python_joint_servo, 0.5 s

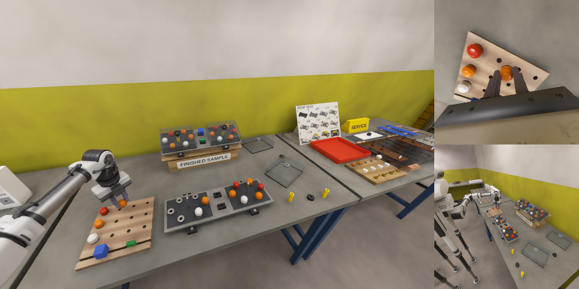R joints -72 93 88 92 -93 -92 -60, 734 241 62, 0 1 -100, 65 -76 0, 26. Torso joints 618. Base. Camera 255 -26 581, 81 -25 -53, -29 -96 0
arm.servo_j([-1.258, 1.624, 1.529, 1.610, -1.618, -1.609, -1.055])
arm.gripper.move(0.026)
torso.move(0.618)
base.move(0.000, 0.000, 0.000)

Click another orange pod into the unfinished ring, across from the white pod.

arm.servo_j([-1.173, 1.661, 1.486, 1.837, -1.674, -1.629, -1.372])
arm.gripper.move(0.016)
torso.move(0.619)
